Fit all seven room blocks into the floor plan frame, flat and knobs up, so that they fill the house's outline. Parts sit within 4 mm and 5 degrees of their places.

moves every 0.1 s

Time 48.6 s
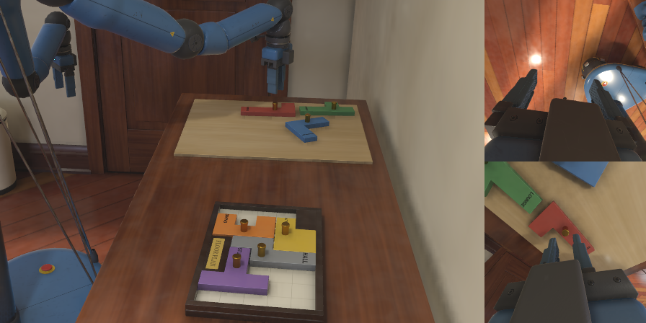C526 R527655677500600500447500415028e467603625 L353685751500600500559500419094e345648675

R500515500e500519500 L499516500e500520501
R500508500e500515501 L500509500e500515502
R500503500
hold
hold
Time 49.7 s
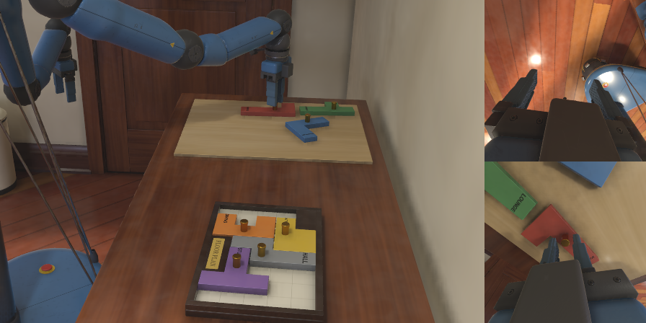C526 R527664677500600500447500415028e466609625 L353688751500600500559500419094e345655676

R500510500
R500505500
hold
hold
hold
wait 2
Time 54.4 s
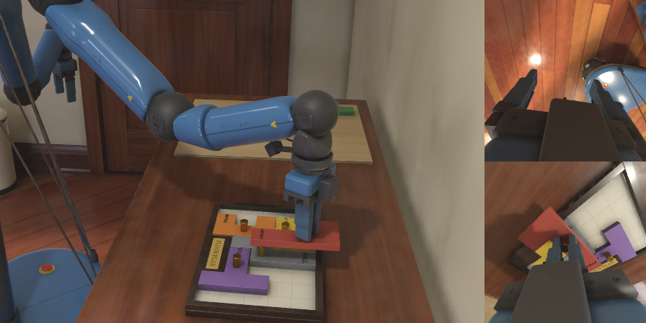C526 R530654484500600500442500418015e468616530 L353688751500600500559500419094e345655676

R463499453
R463500454
R465501458499501500500
R468503464
R477508475
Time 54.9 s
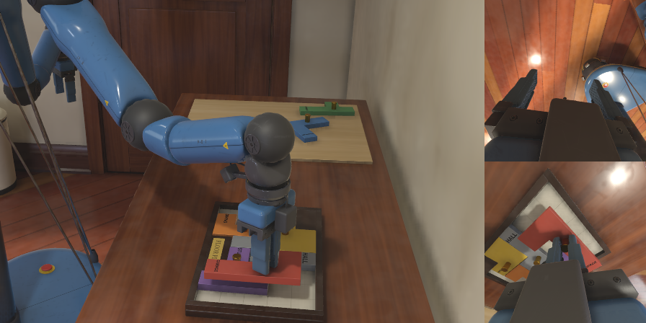C526 R511656461500600500441500419015e459615518 L353688751500600500559500419094e345655676

R486513485
R494514494
R498513499
R500507500
hold
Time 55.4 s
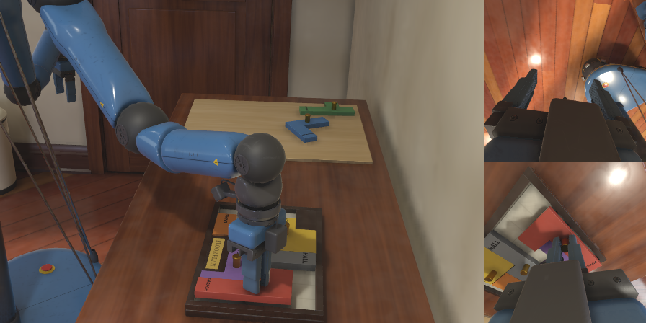C526 R509662458500600500441500419015e456617517 L353688751500600500559500419094e345655676

hold
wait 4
R500500500
R500501500
R500503500500500501500
R500505500
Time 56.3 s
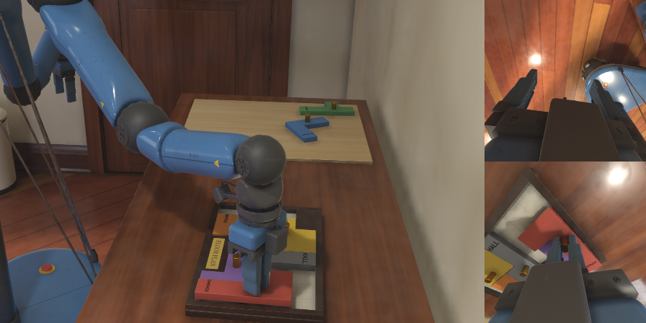C526 R509663458499600500441499419015e456616517 L353688751500600500559500419094e345655676

R500505500
R499505500
R499505500
R499505500
R499503501
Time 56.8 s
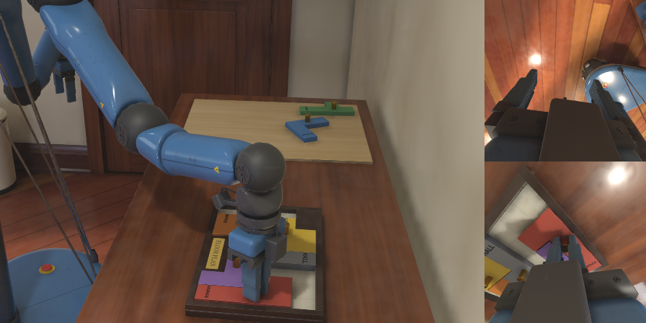C526 R509666458499600500441499419015e456617517 L353688751500600500559500419094e345655676

hold
hold
R500500500500500500510
hold
hold
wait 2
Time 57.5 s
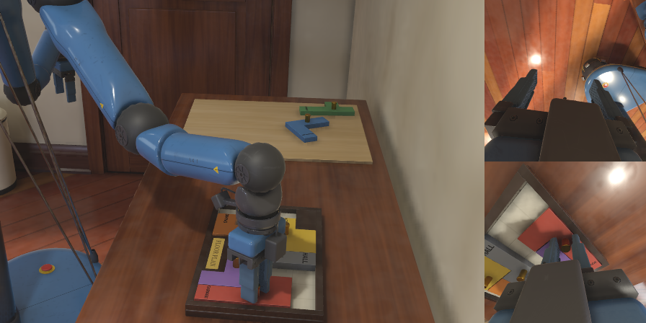C526 R509666458499600500441499419025e456617518 L353688751500600500559500419094e345655676

R500500500
R500499500
R500490500
R500480500500500500503
R503478504500499500500
R508482510500498500500
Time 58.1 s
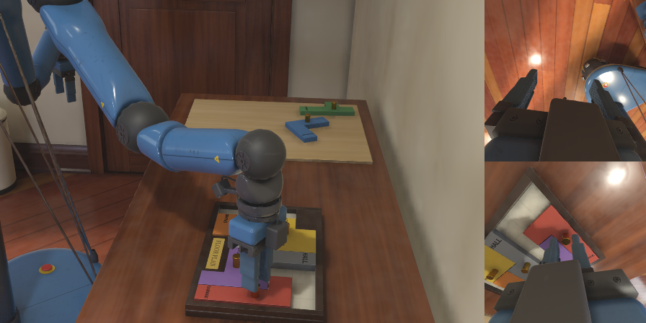C526 R509659459499600500442499419025e457616517 L353688751500600500559500419094e345655676

R516490522500495499500
R524497533500492499500
R530500542500489499500
R533500549500488499500
R533500552499488499500
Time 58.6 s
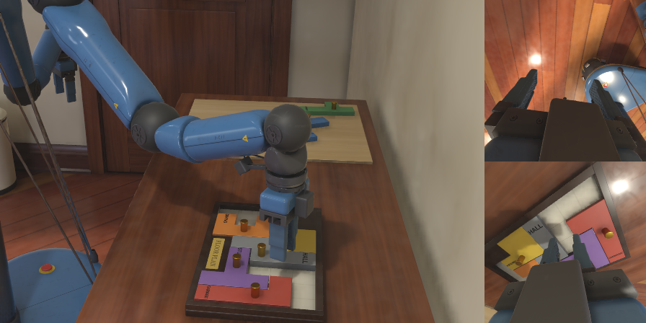C526 R523657478501600499455500410028e462620527 L353688751500600500559500419094e345655676

R532500552499488499500
R530500552500487499500
R528500553500487499500
R526500553500488499500
R524499553501488499500
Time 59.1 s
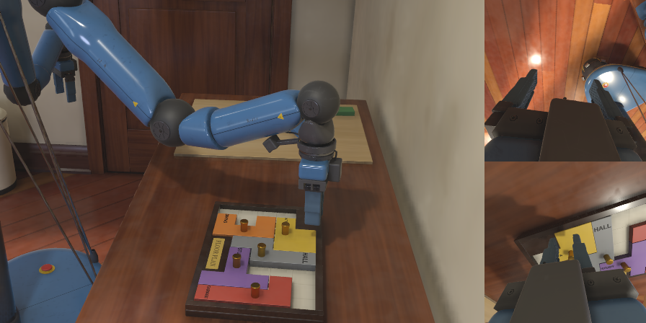C526 R539657508503600498478499402028e469624542 L353688751500600500559500419094e345655676

R523499553501488499500
R521500553500487499500
R519500554500487498500
R518500554500488498500
R516500554500488499500
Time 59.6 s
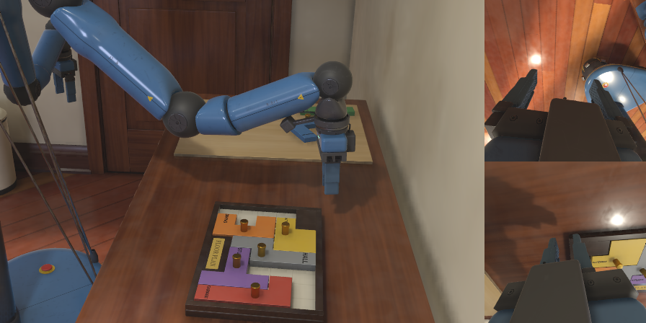C526 R550657538506600499502499400028e473624556 L353688751500600500559500419094e345655676

R514500554501487499500
R512500555501487499500
R511499555501488499500
R509499555501488499500
R507500555500488498500
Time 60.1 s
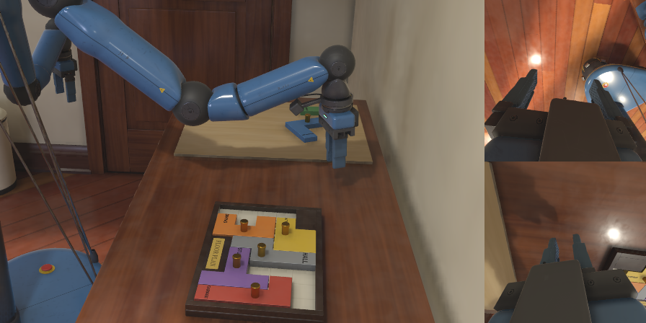C526 R556657568507600502526500403028e476623570 L353688751500600500559500419094e345655676

R505500556500488498500
R504499557501487499500
R502499557501487499500
R500500557501487499500
R498500557501488499500
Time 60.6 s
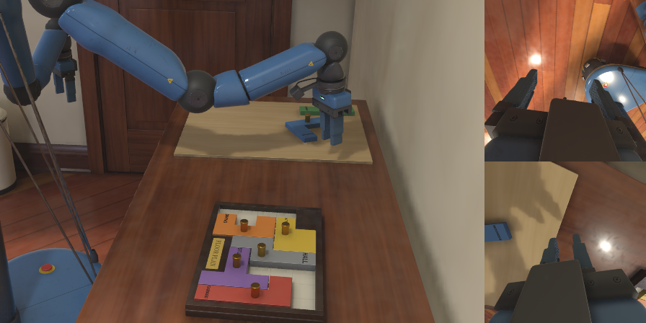C526 R557657600509600504548499412028e477621585 L353688751500600500559500419094e345655676

R497499557501488499500
R495499557501487499500
R493500557501487499500
R491500558501488499500
R489499558501488499500
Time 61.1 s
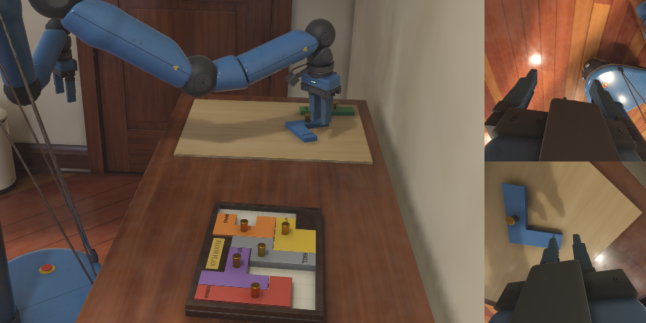C526 R554657632509599508568499426028e476617599 L353688751500600500559500419094e345655676

R488499554501489499500
R490499547502490499500
R492502534501493500500
R495503521501496500500
R497503509501498500500
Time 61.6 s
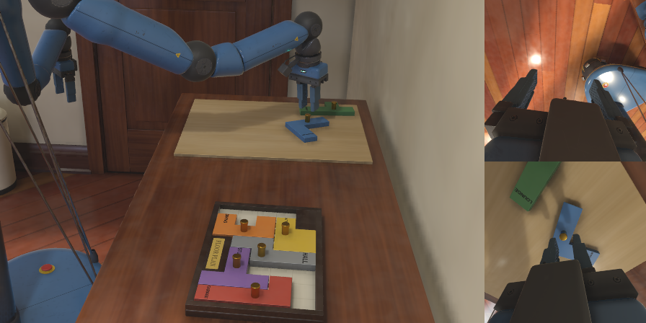C526 R549658654508599510578500438028e475612610 L353688751500600500559500419094e345655676

hold
R500500500
hold
hold
R500506500
R500514500
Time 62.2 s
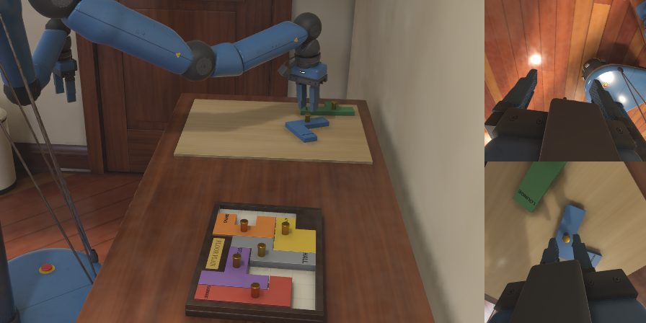C526 R549659655508599511579500438028e474612610 L353688751500600500559500419094e345655676

R500518500
R500518500500500500472
R500512500
R500506500
hold
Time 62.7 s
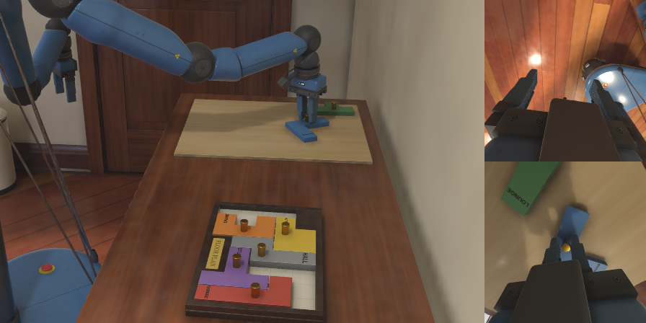C526 R549667655508599511579500438016e474613610 L353688751500600500559500419094e345655676

hold
hold
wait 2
R500490500
R500479499
R501473493500502499500
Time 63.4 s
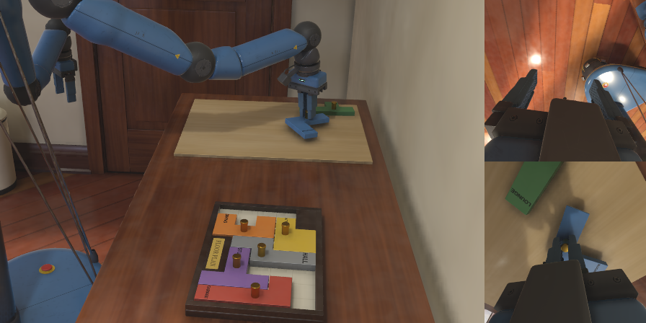C526 R549663655508599511579500438015e474613610 L353688751500600500559500419094e345655676

R501474485500505500500
R502480471500509500500
R504487458500513500500
R504495447500516500500
R504498440500518501500
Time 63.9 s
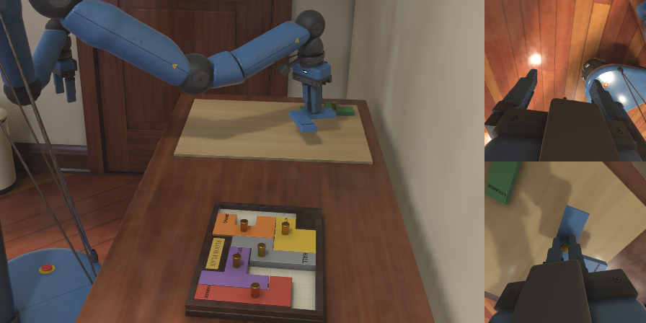C526 R551653637511599510565500424015e474619601 L353688751500600500559500419094e345655676

R503500438500519501500
R502500438499519500500
R501500438499519500500
R500499439500519500500
R499499439500519500500
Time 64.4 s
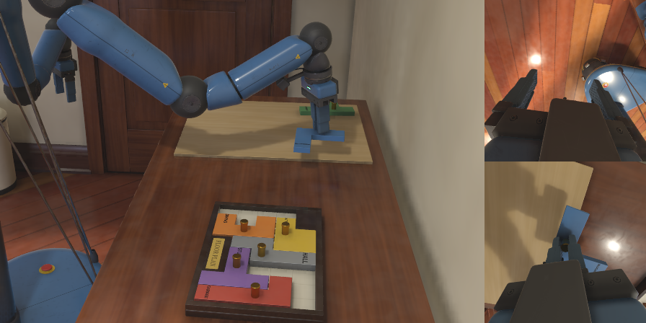C526 R552653602513599505534500406015e472627585 L353688751500600500559500419094e345655676

R498500439499519500500
R498500439499519500500
R497499439500519500500
R495499439500519500500
R494499439500519500500
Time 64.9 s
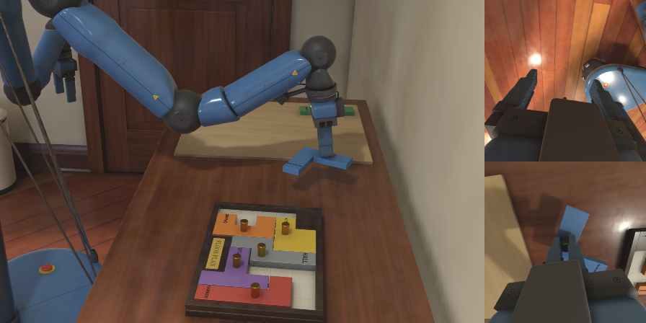C526 R551653568514599500498500400015e470630571 L353688751500600500559500419094e345655676

R493500439500519500500
R493500439499519501500
R492499439499519501500
R491498440500519500500
R489499440500519500500
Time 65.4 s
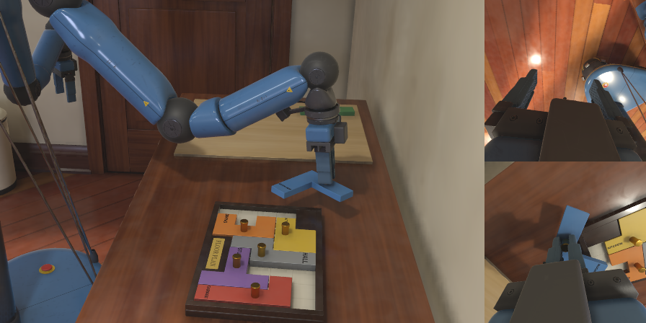C526 R547653535513599495462500408015e469629556 L353688751500600500559500419094e345655676

R488500440499519500500
R488499440499519500500
R487499440500519500500
R486499440500519500500
R484499440500519500500
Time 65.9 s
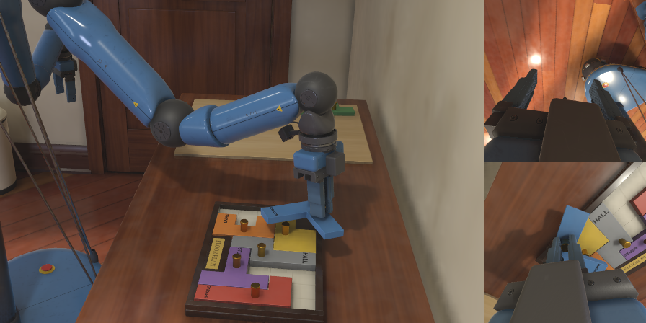C526 R540654501510599491431500428015e468624541 L353688751500600500559500419094e345655676

R483499441499519500500
R483499442499519500500
R484500447499517499500
R486503455500514499500
R490508469500510500500
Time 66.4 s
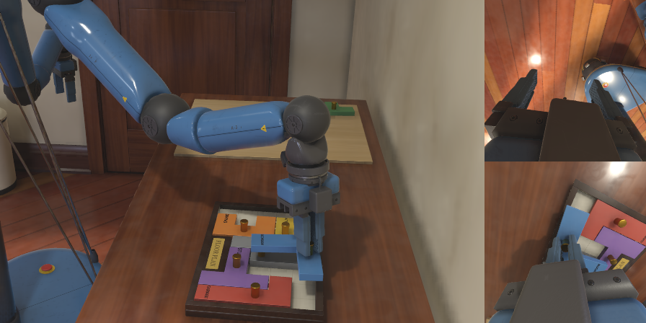C526 R531654471507599488411501454015e466615526 L353688751500600500559500419094e345655676

R494512482499506500500
R498514492499503500500
R499513498
R500507500
R500502501
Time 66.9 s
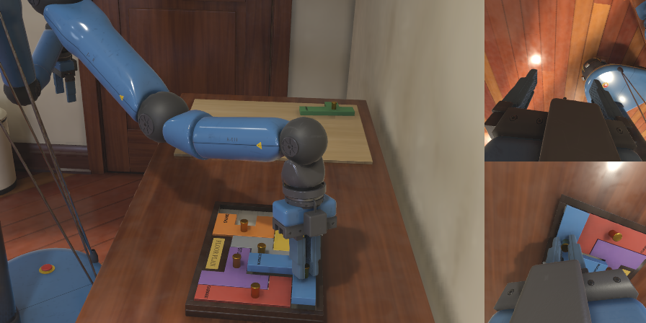C526 R530661466506599487408500460015e465614524 L353688751500600500559500419094e345655676

hold
hold
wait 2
R500500500
R500502500
R500504500500500501500
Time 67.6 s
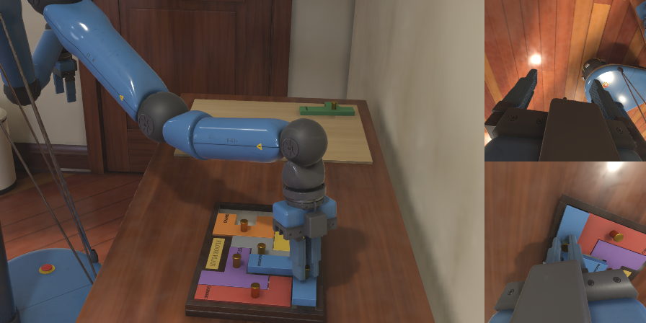C526 R530662466506599487408500460015e465614524 L353688751500600500559500419094e345655676

R499505500
R500504500
R499505500
R500505500
R500505500
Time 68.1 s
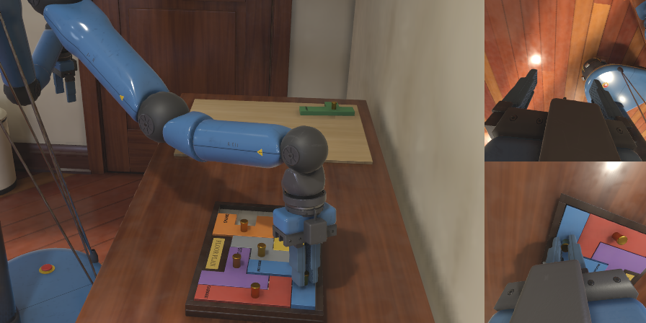C526 R530665466505599487408499460015e466614524 L353688751500600500559500419094e345655676

R500503500
hold
hold
R499501500500500500510
hold
hold
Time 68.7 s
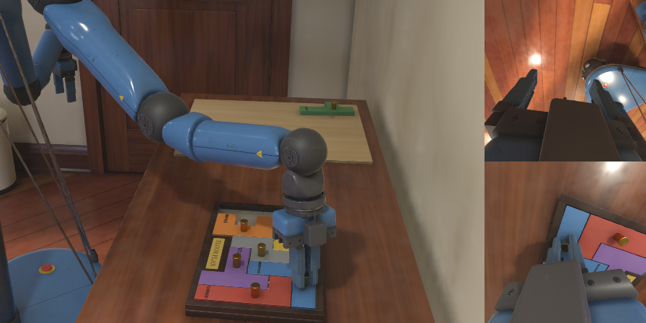C526 R530665466506599487408500460015e465614524 L353688751500600500559500419094e345655676

hold
hold
hold
R500494500
R500484500
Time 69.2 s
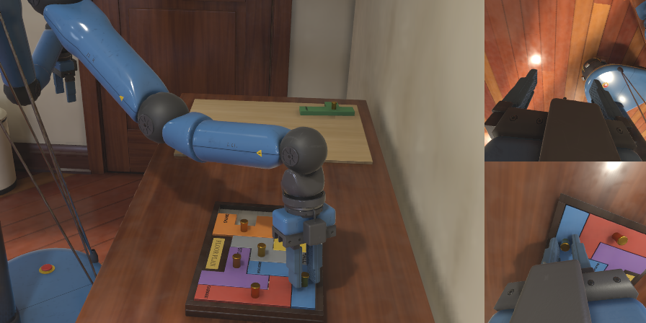C526 R530664466505599487408500460025e465614524 L353688751500600500559500419094e345655676

R501478502500500500503
R502481508500499500500
R505487518500497500500
R509495531501496501500
R513499543502494501500
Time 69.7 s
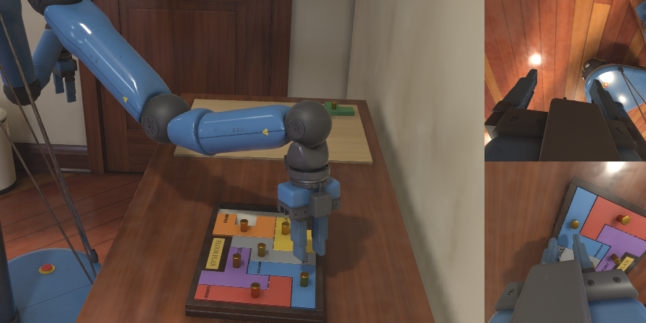C526 R533657476505599488411499455028e467616528 L353688751500600500559500419094e345655676

R515501552502493501500
R516500557502492501500
R516500558502492501500
R516500558502492501500
R517500558502491501500
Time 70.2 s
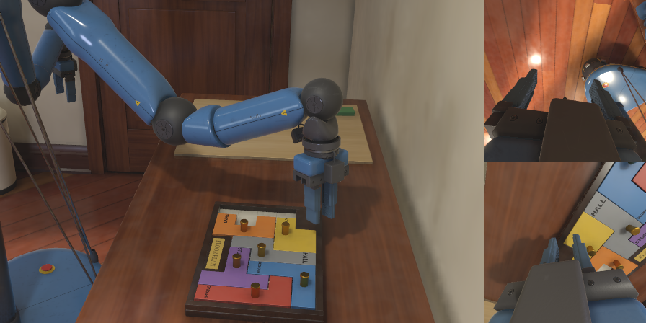C526 R541657508505600492419500442028e469623543 L353688751500600500559500419094e345655676

R517500558502491501500
R516500558502492501500
R516500558501492501500
R517500558501492501500
R517500558502492501500
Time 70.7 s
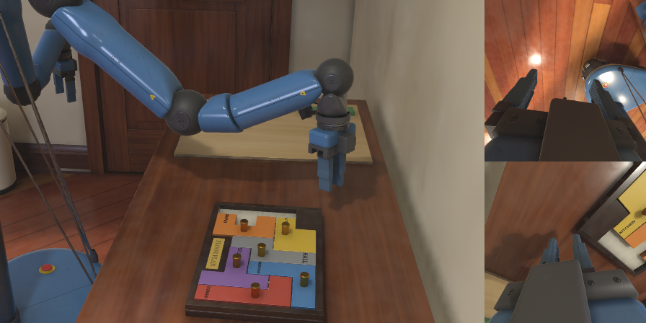C526 R551657540504600495429499430028e473624557 L353688751500600500559500419094e345655676

R516500558502492501500
R516499558502492501500
R517499558502492501500
R517500558502491502500
R516499558501491502500
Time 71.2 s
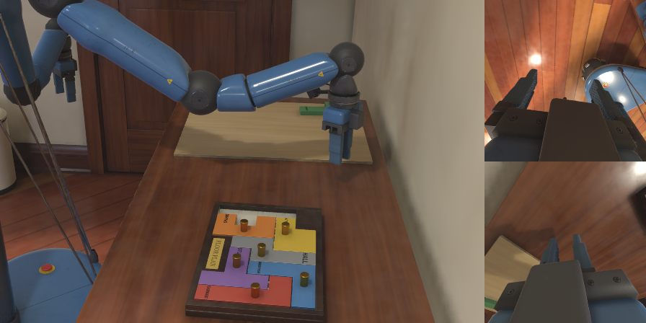C526 R559657573501600498441499419028e480618572 L353688751500600500559500419094e345655676

R515499555501492501500
R514499549501493501500
R511499540501495500500
R508499527501496500500
R505500515
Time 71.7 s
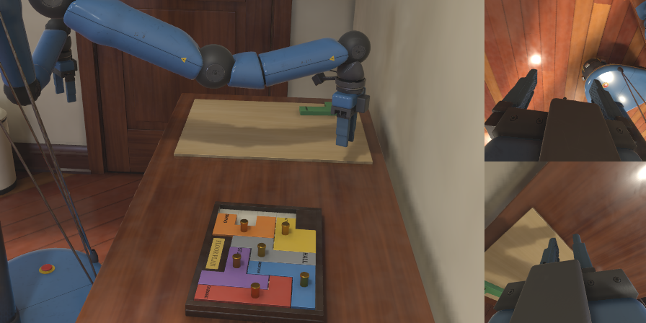C526 R565657594500600499450499413028e486607584 L353688751500600500559500419094e345655676

hold
hold
hold
hold
B501501500
B504505500
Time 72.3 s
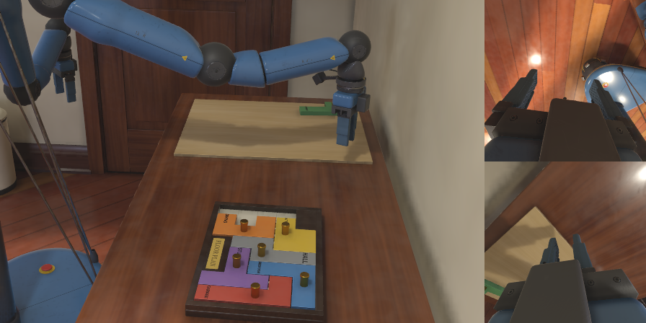C526 R566657595500600500450500413028e487606584 L353688751500600500559500419094e345655676

B509511500
B515519500
B520525501
B525531501
B528535501
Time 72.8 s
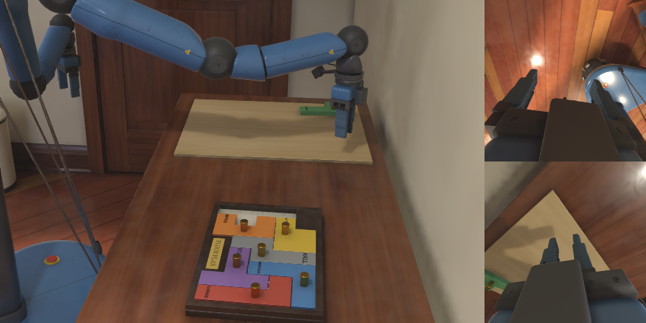C526 R566657610500600500450500413028e487606599 L354688765500600500559500419094e346655690

B531538500
B533541500
B535543501
B536544501
B536544501
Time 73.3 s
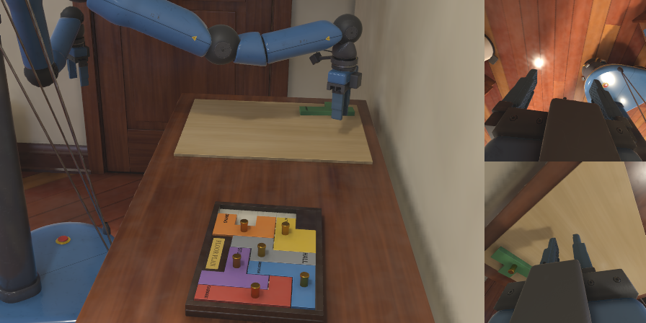C526 R568657640500600500450500413028e489606629 L355688795500600500559500419094e347655719

B535543501
B533541501
B530538500
B527534500
B523528501
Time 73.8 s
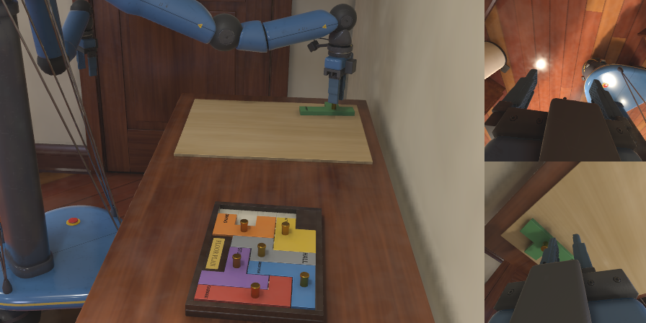C526 R569657669500600499451500413028e490606657 L356689823500600500559500419094e348655748

B519523501
R500500499 B514517500
B509511500
hold
hold
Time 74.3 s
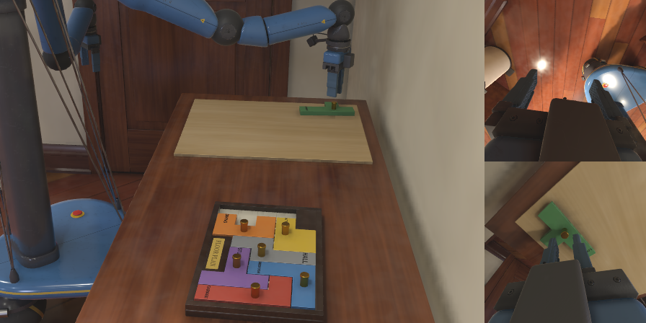C526 R570657680500600499451499413028e491606668 L356689834500600500559500419094e349655758

hold
hold
hold
hold
R501507503 B500500500
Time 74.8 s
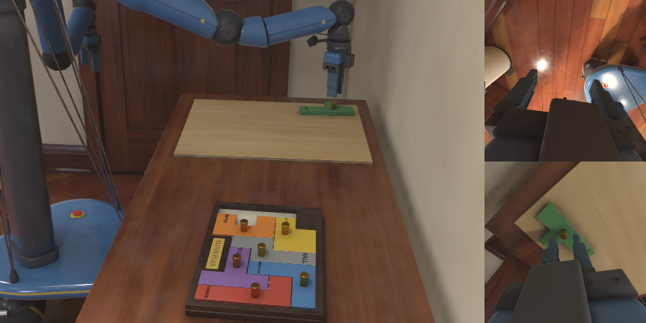C526 R570657680500600500451500413028e491606668 L356688834500600500559500419094e349655758

R502514503
R502517502
R501516501
R500513501
R499511500500500500472
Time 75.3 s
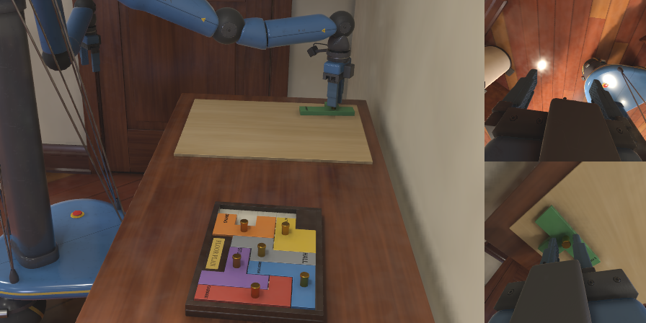C526 R571665680500600500451500413028e492605668 L356688833500600500559500419094e349655758

R500507500
R500504500
hold
hold
hold
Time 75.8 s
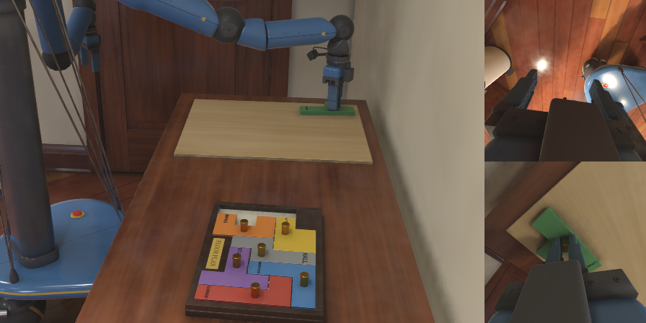C526 R571667680500600500451499413015e492605668 L356688833500600500559500419094e349655758

hold
hold
R500489500
R500478499
R499473493500504500500
R498474485500508500500
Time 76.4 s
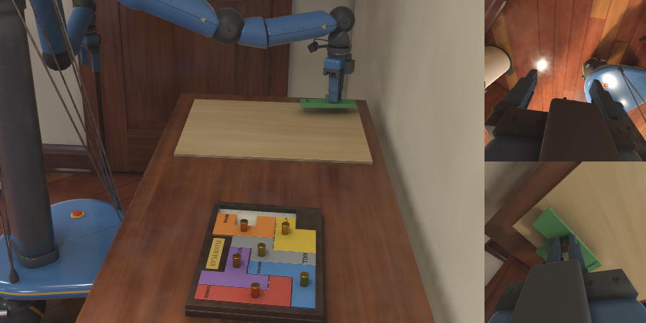C526 R571660679500600500449500414015e491605668 L356688833500600500559500419094e349655758

R497481472500515500500
R496489459500522500500
R494495449500528500500
R493498444500531500500
R491499443500532500500
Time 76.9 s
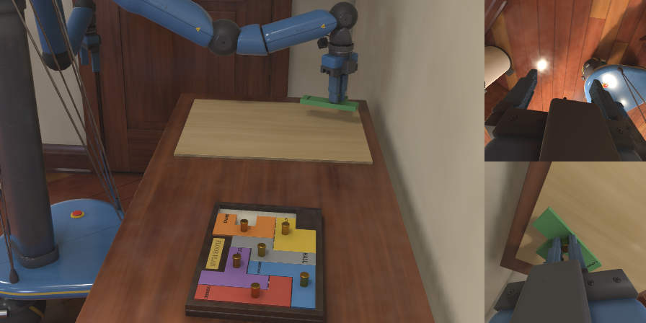C526 R568654656501600500417500444015e489611656 L356688833500600500559500419094e349655758

R489500443500532501500
R487500443500532501500
R486499444500532500500
R485500445500532500500
R484500445500533500500
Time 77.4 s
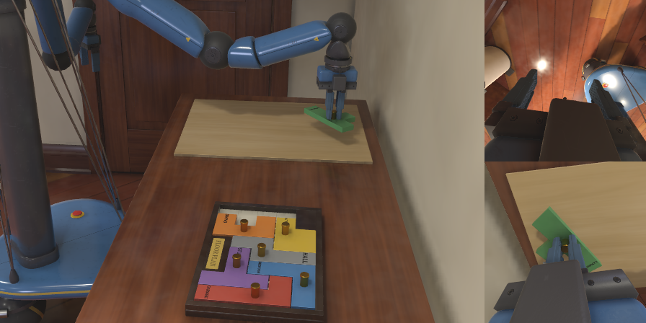C526 R561654625500600500400500503015e486615640 L356688833500600500559500419094e349655758

R482499446500533500500
R480499447500532500500
R478500447499532500500
R477499448499532500500
R476499449500532500500
